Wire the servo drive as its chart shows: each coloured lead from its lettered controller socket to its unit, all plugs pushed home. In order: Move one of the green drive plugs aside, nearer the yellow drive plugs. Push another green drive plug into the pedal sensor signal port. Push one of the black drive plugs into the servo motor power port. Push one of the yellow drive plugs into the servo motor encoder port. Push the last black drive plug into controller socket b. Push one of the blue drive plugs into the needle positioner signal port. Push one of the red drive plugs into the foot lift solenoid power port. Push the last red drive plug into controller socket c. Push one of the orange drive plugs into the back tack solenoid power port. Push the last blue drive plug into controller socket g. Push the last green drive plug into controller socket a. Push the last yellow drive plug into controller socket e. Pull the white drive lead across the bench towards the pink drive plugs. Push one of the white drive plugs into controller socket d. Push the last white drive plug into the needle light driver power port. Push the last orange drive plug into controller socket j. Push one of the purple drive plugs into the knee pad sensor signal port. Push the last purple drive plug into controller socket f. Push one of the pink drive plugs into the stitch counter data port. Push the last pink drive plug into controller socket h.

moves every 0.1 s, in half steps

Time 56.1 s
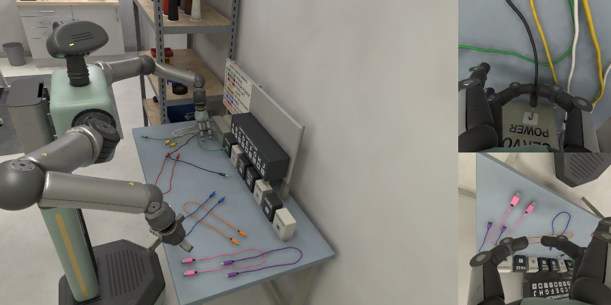C535 R476715419515592535419492558018t500481629i523600631m500517630r477600631e405609367 L480746641508600494462508592000t500510629i523423645m500493632r477422645e406648634

L485502490495496511500i500501500
hold
L497498498i500499499r500499500
hold
hold
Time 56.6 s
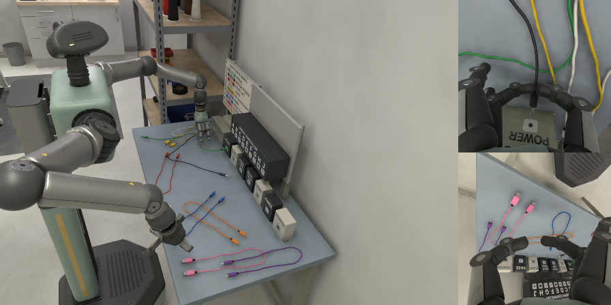C535 R476715419515592535419492558018t500481629i523600631m500517630r477600631e405609367 L478746639504600492460509591000t500511629i523423645m500493632r477423645e408648632

hold
hold
L496500499
hold
L497500500
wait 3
Li500489494r500487493
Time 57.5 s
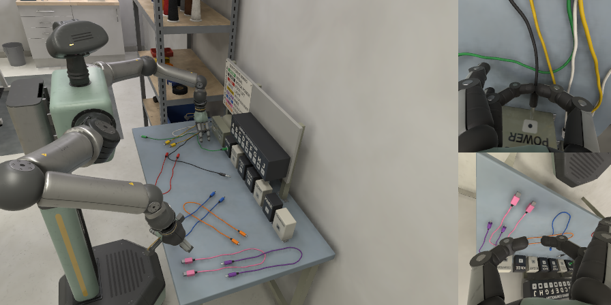C535 R476715419515592535419492558018t500481629i523600631m500517630r477600631e405610367 L478746639503600492460509591000t500511629i523423645m500493632r477422645e408649632

Li500487493
Li500487493r500487492
Li500487492r500488491
Li500488491r500488491
Li500489491
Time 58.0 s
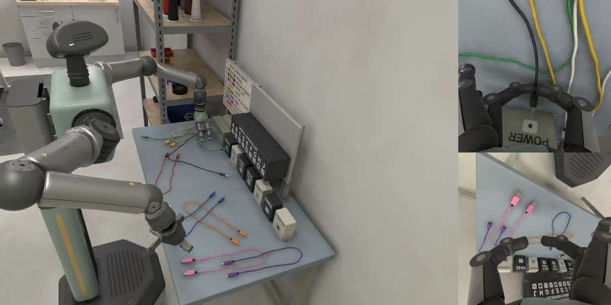C535 R476715419515592535419492558018t500481629i523600631m500517630r477600631e405610367 L478746639504600492460509591000t500511629i523404634m500493632r477404634e408649632

Li500492494r500494495
Lr500496497
hold
hold
L502498501
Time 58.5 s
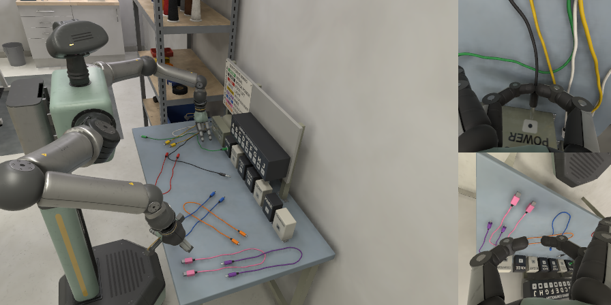C535 R476715419515592535419492558018t500481629i523600631m500517630r477600631e405609367 L478746639504600492460509591000t500511629i523396628m500493632r477396628e408649632

L505498503
L508500503
L509500504
L508500506
L508498503
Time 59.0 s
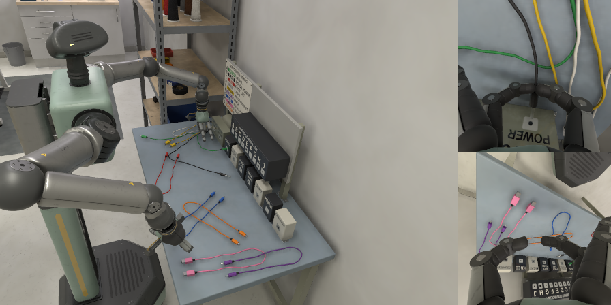C535 R476715419515592535419492558018t500481629i523600631m500517630r477600631e405610367 L481747641503600492460509591000t500511629i523396628m500493632r477396628e411649631

L508498503
L507498505
L505498503
L506498502
L507498505
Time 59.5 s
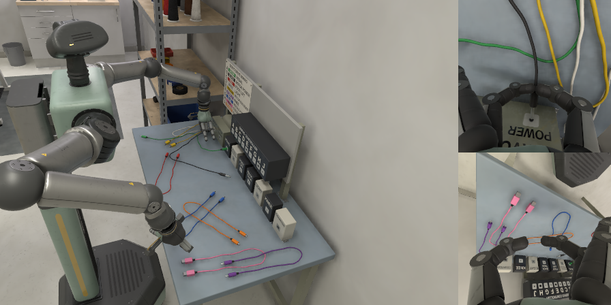C535 R476715419515592535419492558018t500481629i523600631m500517630r477600631e405609367 L483746641504600492460509591000t500511629i523396628m500493632r477396628e414649629

L505498503
L502498501
hold
hold
L499498502500500497500
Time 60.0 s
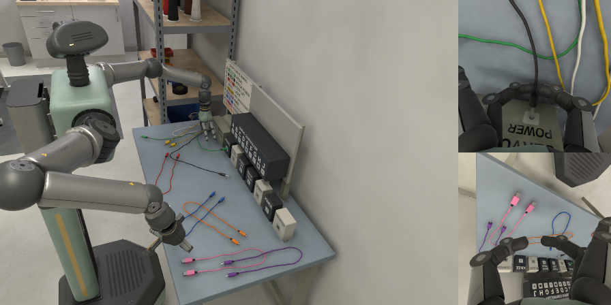C535 R476715419515592535419492558018t500481629i523600631m500517630r477600631e405609367 L484746642504600492460509591000t500510629i523396628m500493632r477396628e416649628

L502494501501500496500
L502492501503500492500
L500490503504498491500
L500488503503498492500
L500488503503500492500
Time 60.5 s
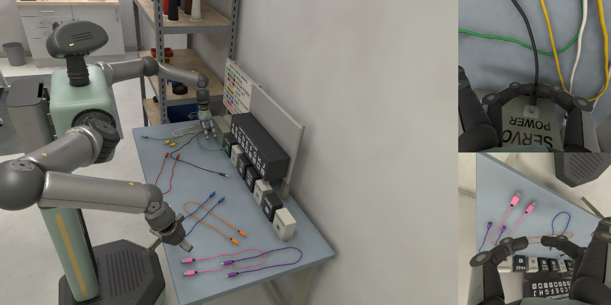C535 R476715419515592535419492558018t500481629i523600631m500517630r477600631e405609367 L485744642510599495459509591000t500511629i523396628m500493632r477396628e411648631

L504490501503500492500
L508494503
L509496504
L512496504
L512496504
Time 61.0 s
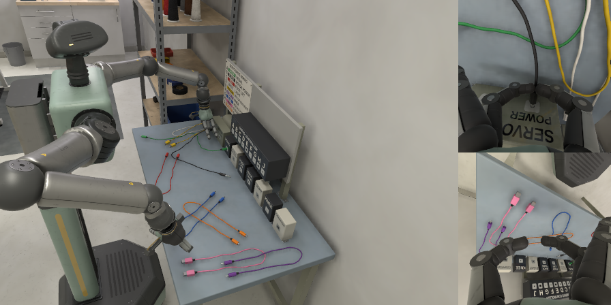C535 R476715419515592535419492558018t500481629i523600631m500517630r477600631e405610367 L487744643512599496459509591000t500511630i523396628m500493632r477396628e410648631

L511498505
L513496507
L515496506
L520496507
L521496508
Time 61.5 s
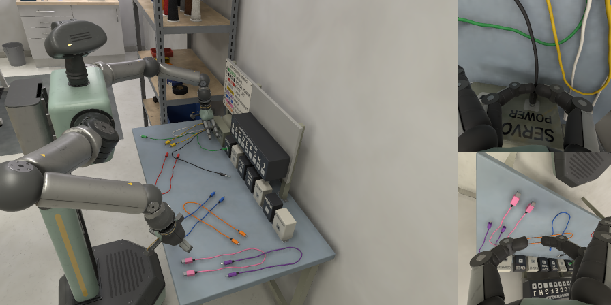C535 R475715419516592535419492557018t500481629i523600631m500517630r477600631e405610367 L489744644512599496459509591000t500511629i523396628m500493632r477396628e413649629

L523496509r500499499
L518498506
L518496506
L520496507r500497497
L524496507t500494496m500509494r500496496
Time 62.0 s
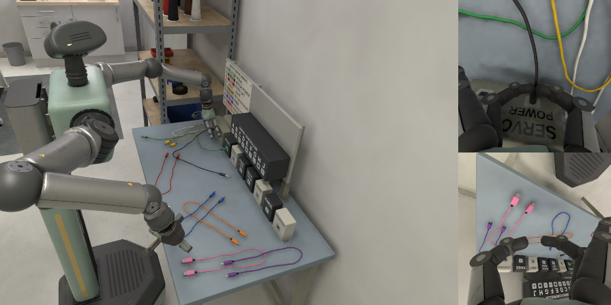C535 R475715419516592535419492557018t500481629i523600631m500517630r477600631e405610367 L490744645511599496459509591000t500511629i523396628m500492632r477395627e417649627

L529496511
L502502501500500500500
L502502501
Lr500502502
hold
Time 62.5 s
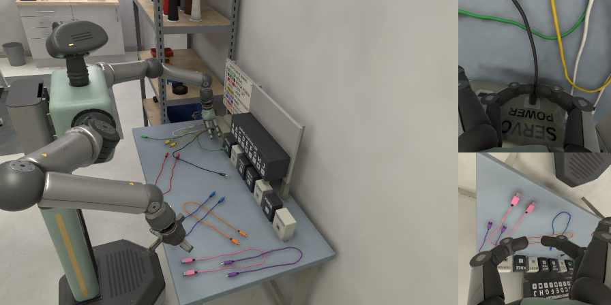C535 R476715419515592535419492558018t500481629i523600631m500517630r477600631e405610367 L490744645511599496459508591001t500510628i523396628m500492631r477393625e416649627

Lm500508496r500502502
Lr500502502
Lt500498499i500501501m500504497r500503503
Lt500504500m500495499r500504503
Lt500508501m500491499r500503503
L503498502t500511501m500488499r500503502
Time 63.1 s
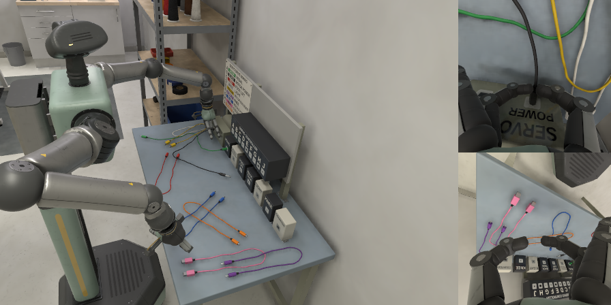C535 R476715419515592535419492558018t500481629i523600631m500517630r477600631e405610367 L490744645511599496459509591006t500512628i523397629m500489630r477397629e416649627

Lt500512502m500492501
Lt500508501m500497501
Lt500501500m500501501r500502502
Lt500498500r500500501
hold
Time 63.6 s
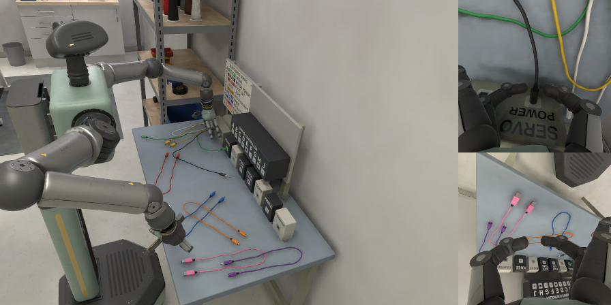C535 R476715419515592535419492558018t500481629i523600631m500517630r477600631e405610367 L491744645511599496461508591021t500521629i523397629m500482631r477398629e416649627

Lt500498500r500501501
L499496502
L497494500
L497492500
L494480501
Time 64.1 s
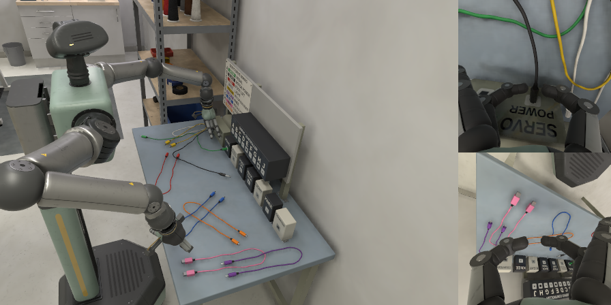C535 R476715419515592535419492558018t500481629i523600631m500517630r477600631e405610367 L491743645511599496460508591019t500519629i523397629m500483631r477399630e416648627

L490466500
L482460497500506500500
L475464494500518500500r500499499
L471476492498526499500
L473484493498532499500
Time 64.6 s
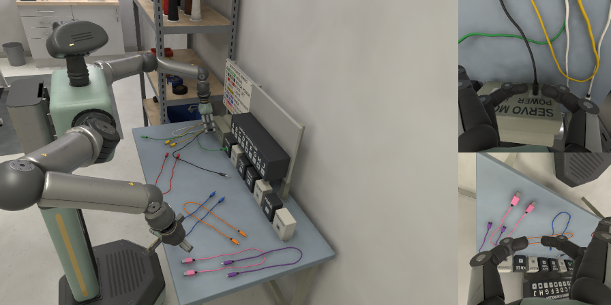C535 R476715419515592535419492558018t500481629i523600631m500517630r477600631e405609367 L485735644511599494474509596019t500519629i523397629m500483631r477398630e409644632

L473490493500536497500r500499499
L474492491500536497500
L474492491501536498500
L475494490501534498500
L475496490498536499500
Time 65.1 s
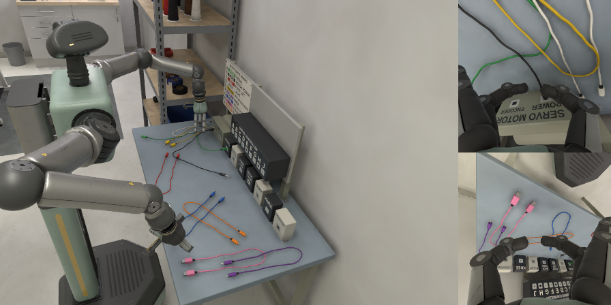C535 R476715419515592535419492558018t500481629i523600631m500517630r477600631e405610367 L479733641511599491508508599019t500519629i523397629m500483631r477397629e402641636

L474496489498536499500
L475496487500536497500
L477498488500536497500
L477498488498534499500
L477496488498534499500e490486503
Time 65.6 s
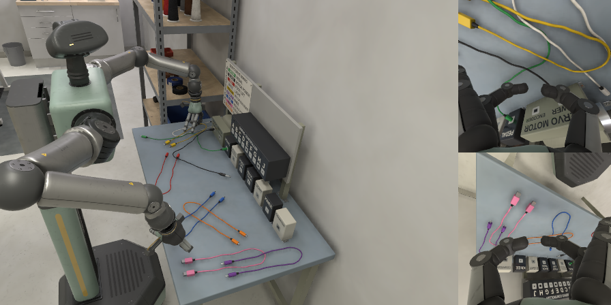C535 R476715419515592535419492558018t500481629i523600631m500517630r477600631e405610367 L473733638509599487541508591019t500519629i523397629m500483631r477397629e398640638

L478496486500536497500
L479498485500536497500
L476500485498534499500
L476498485498534499500
L479498485497536498500
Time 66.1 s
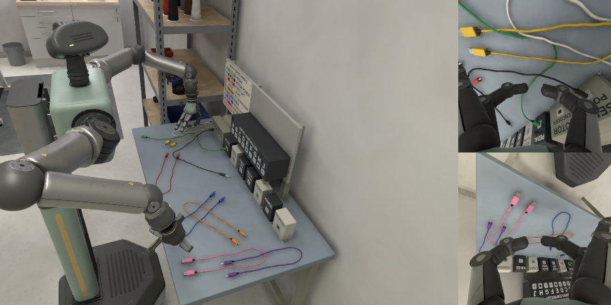C535 R476715419515592535419492558018t500481629i523600631m500517630r477600631e405610367 L467732634506599484569508572019t500519629i523397629m500483631r477397629e394638640

L479498485497536498500
L479500485498536499500
L479500485498534499500
L479500485498534499500
L478500486498536499500
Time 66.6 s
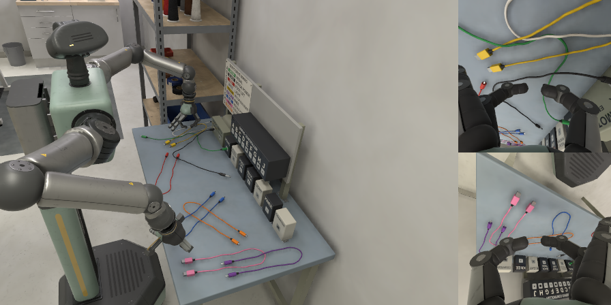C535 R476715419515592535419492558018t500481629i523600631m500517630r477600631e405610367 L462733629501598481590508544019t500519629i523397629m500483631r477397629e392637640

L479500485498536499500
L479500485497536500500
L480500483497536500500
L480500483498534499500
L479502485498534499500
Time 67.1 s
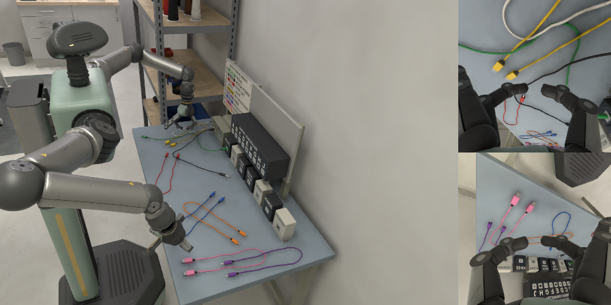C535 R476715419515592535419492558018t500481629i523600631m500517630r477600631e405610367 L456733625495598480599508511019t500519629i523397629m500483631r477397629e392636640

L479504485497536500500e508488499
L480504483497536500500e510492497
L482506484497536500500e508496499
L480508486497536500500
L482508487498534499500
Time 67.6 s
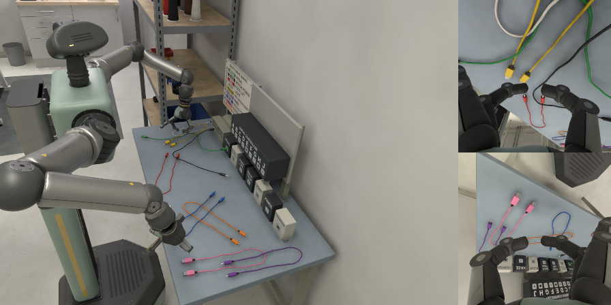C535 R476715419515592535419492558018t500481629i523600631m500517630r477600631e405610367 L451735621488597481597508476019t500519629i523397629m500483631r477397629e394634640

L482514487497534500500
L485516490497536500500
L487518491499536502500
L490520493499534502500
L493520495497534500500
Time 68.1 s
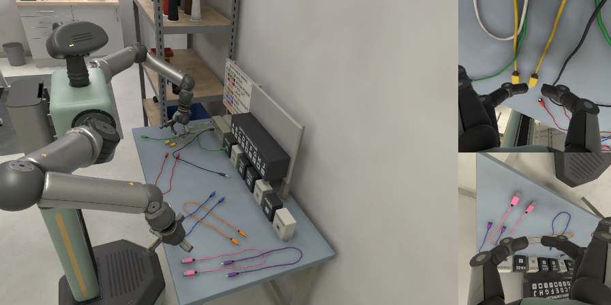C535 R476715419515592535419492558018t500481629i523600631m500517630r477600631e405610367 L448740619481597484584508446019t500519629i523397629m500483631r477397629e398635638

L497520498498532499500
L498522499500524500500
L497526500500514500500
L497522500500506500500
L497510500
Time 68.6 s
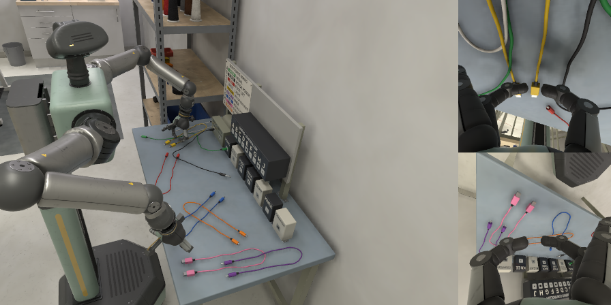C535 R476715419515592535419492558018t500481629i523600631m500517630r477600631e405610367 L448746618478597487574508433019t500519629i523397629m500483631r477397629e402637636

hold
hold
Lt500499500m500501500
L497502498t500498499i500501501m500503498r500501501
L493504495t500499500i500501500m500501500r500500501
L492504494t500498499m500503499r500501501
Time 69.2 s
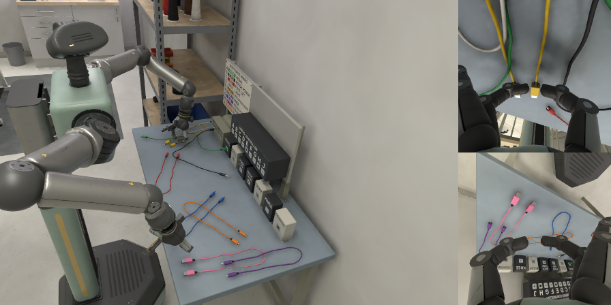C535 R476715419515592535419492558018t500481629i523600631m500517630r477600631e405610367 L448747618478597487574508433016t500518629i523398630m500484630r477397629e402638636

L492504494t500500501i500499499m500500501r500500499
L491504496
L492504497r500497497
L493504495
L492504494r500496496
